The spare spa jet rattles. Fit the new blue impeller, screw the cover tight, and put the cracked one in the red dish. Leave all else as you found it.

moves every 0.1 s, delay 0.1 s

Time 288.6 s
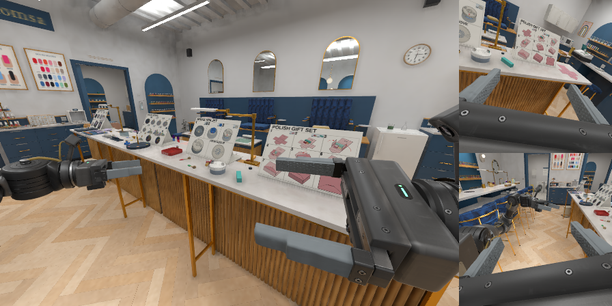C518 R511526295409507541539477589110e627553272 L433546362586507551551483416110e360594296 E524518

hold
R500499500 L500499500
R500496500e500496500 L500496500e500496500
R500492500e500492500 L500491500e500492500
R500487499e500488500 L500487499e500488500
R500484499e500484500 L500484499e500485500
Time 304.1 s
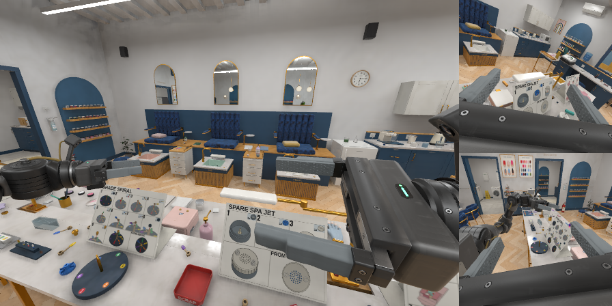C518 R511526295409507541539477589110e627553272 L433546362586507551551483416110e361594296 E524518

B500500500 E499504
E497524
E493554
E489583
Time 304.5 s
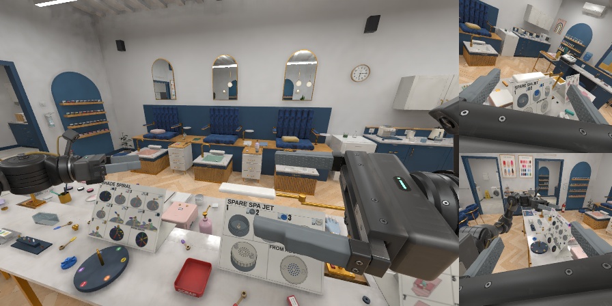C521 R511525295409507541538477589110e627552273 L432545361585507552552483416110e360593295 E524521

E486598
E487591
E491565
hold
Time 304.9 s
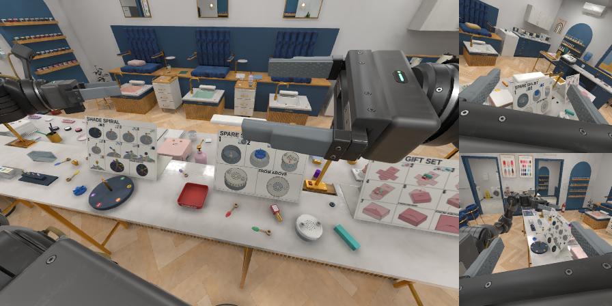C543 R507517298407507536533477591110e624543283 L425536360582507556557483419110e356584290 E521543

hold
hold
hold
hold
hold
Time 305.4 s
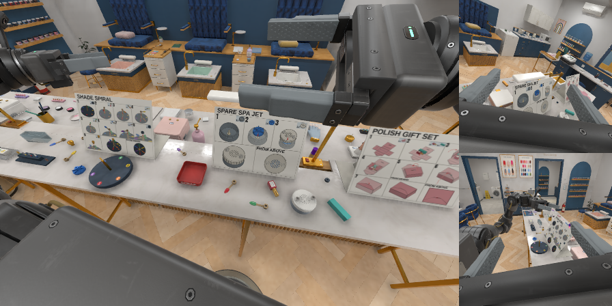C548 R506515299406507535532477592110e624542285 L423535360582507557557483420110e356583289 E520548

R506511503496503499500 L509508503
R513523507492507497500 L519517506500499500500
R519533511489510495500 L530527510500499501500
R523538512487511495500 L537532512500498501500
R524539512486512495500 L540536513500498501500
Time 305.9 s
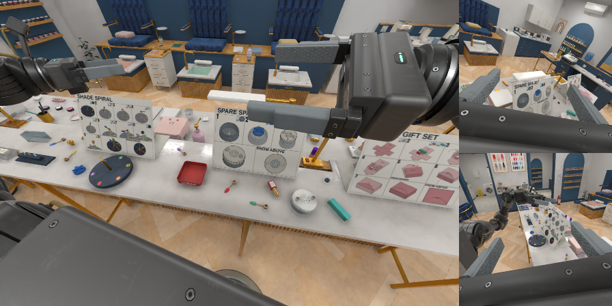C548 R511524302410514541539484591110e627542282 L430541363581508558558483421110e357586290 E520548

R522540512486512494500e519483477 L540536512500498501500
R517535510488510494500e523458463 L534532510
R515528507490508496500e520442453 L527527507500499501500
R515525506491508496500e512437454 L525525505500498502500
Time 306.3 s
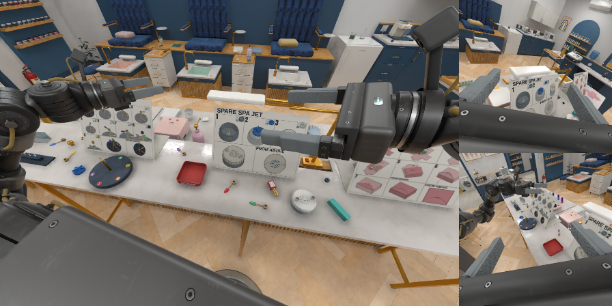C548 R519540307419530551553497585110e635535272 L446556368580509560561484422110e360591292 E520548

R517527507491509496500e500440461 L528526506499498502500
R519530509489509496500e494453473 L531529507499498502500
R522534511488510496500e493472486 L535533509499498503500
R523538512487511495500 L539537509499498504500
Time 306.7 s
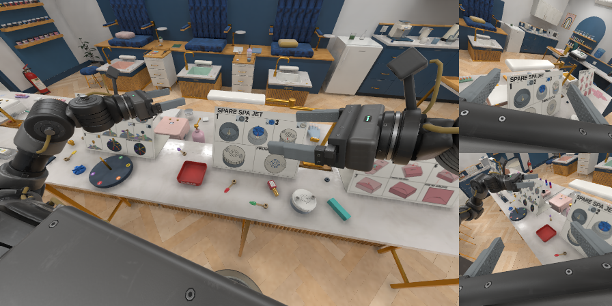C548 R526551311428541556563506578110e637512257 L458567371578511562563485424110e364594297 E520548

R524541511486512494500 L541539507498497505500
R525542510485512494500 L542540505497497505500
R524541509486512494500 L541540503497497506500
R523540509486512494500e490498513 L541540501497497506500
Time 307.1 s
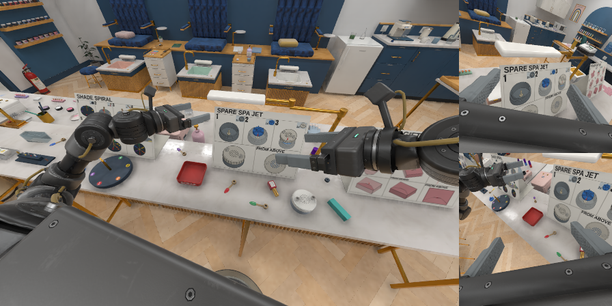C548 R536568315441557557575515564110e635510258 L475583374574518564567487427110e377605305 E520548

R523539509486512494500 L541540499497497507500
R523539510486512494500 L540540497496496508500
R524541509486512494500 L541540495496496509500
R524540509486513494500 L541539492496496509500
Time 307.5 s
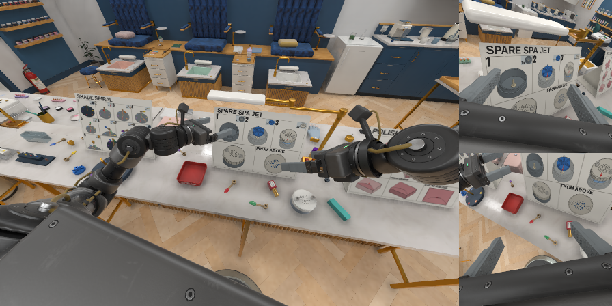C548 R545584319455572553586520546110e632511264 L492599374569528567571490430110e395618310 E520548

R524539508486512494500e487503518 L540538488495496510500
R523540507486512494500 L539539484494496511500e552525493
R522537507487512494500 L537536482494496511500
R521536507487511495500 L535534479494496511500
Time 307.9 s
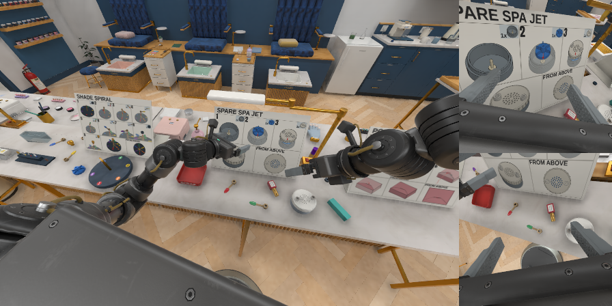C548 R555601322470585543594520526110e627513271 L508616370560542568576496435110e416629309 E520548

R521534507487511495500 L533530477495497510500e523506497
R520532506488510495500 L531528474495498509500e506488520
R518531506489510495500 L527527472495497509500e504474539
R519533507488510495500 L525526469496497509500
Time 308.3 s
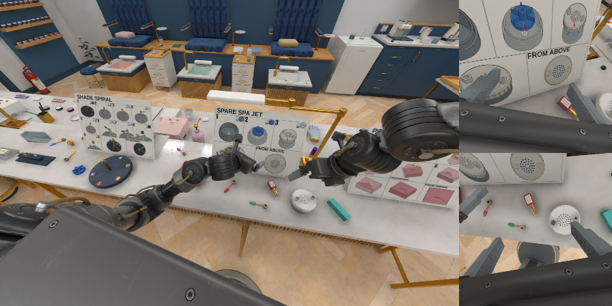C548 R564616326482594530598516508110e622519279 L523629360550555566579503438110e427631309 E520548

R521535507487511495500 L528527464496498509500
R523537507487512494500 L532525459496500508500
R523537506487512494500 L534523456497501505500
R520533505488511495500 L534521454499502502500
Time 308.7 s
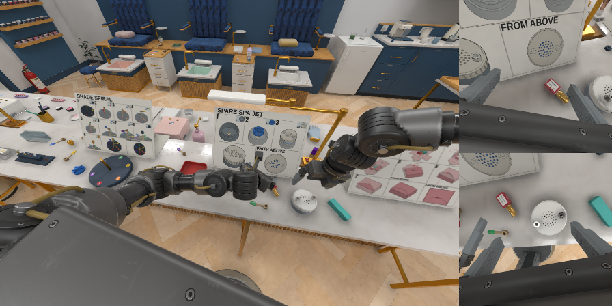C548 R573630328493599514599508490110e617527286 L535639346540564565580510441110e438620324 E520548

R515525504491508496500 L534518456501503498500
R508515503494512498500 L535517458504505493500
R504507501497521499500 L537516461506506489500
R501501500500532499500 L535514469507507487500
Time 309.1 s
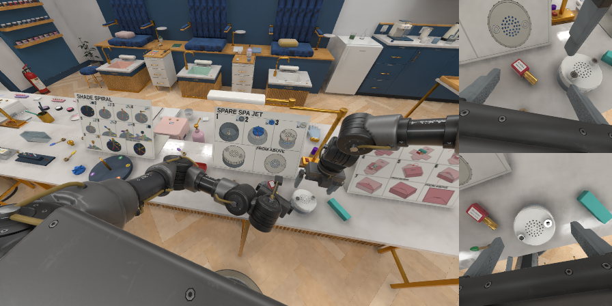C548 R579641330499600500596501473110e613535292 L549647328545561565578509438110e458609332 E520548

R501500499501542499500 L533512474508507486500
R500499499500547500500 L526509483508506487500
R500499500500549500500 L519507489506505490500
R499500500500549500500e505508498 L510504495504503494500
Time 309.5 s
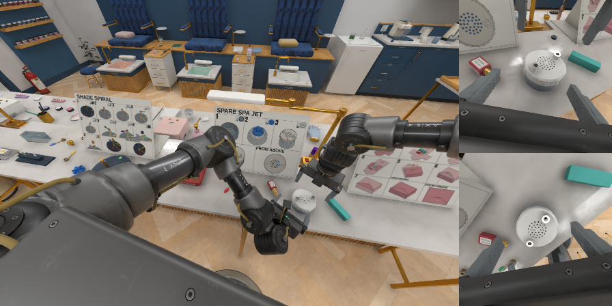C548 R579642330500600500567500426110e614539292 L563652318561542567573502432110e490583332 E520548

R498500501500549500500 L503502498501501497500
R498500501500548500500
R499500500500549500500
R501500499500549500500 L500500500
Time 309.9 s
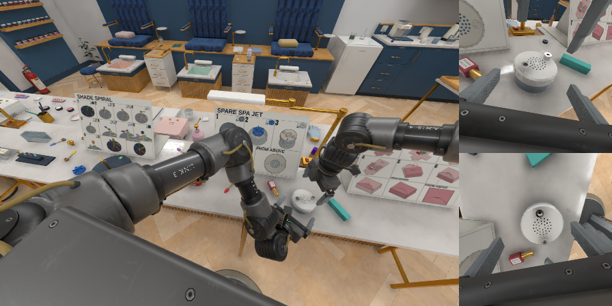C548 R579642330500600500503500400110e616543291 L566653317566536566571500430110e499580327 E520548

R501500499500549500500e502506499
R500500500500543500500
R499500500500534500500
R499500500500521500500
